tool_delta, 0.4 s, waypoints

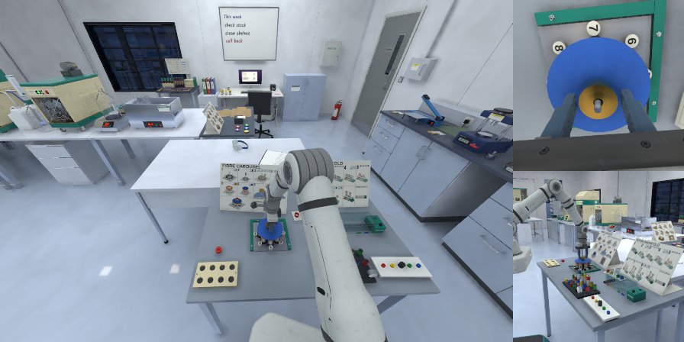R 72 756 541, 0 100 -1, -3 1 100, 52. Base. Camera 857, 0 60 80, 100 0 0

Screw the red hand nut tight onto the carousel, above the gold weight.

R545486461500500486489 B500500500
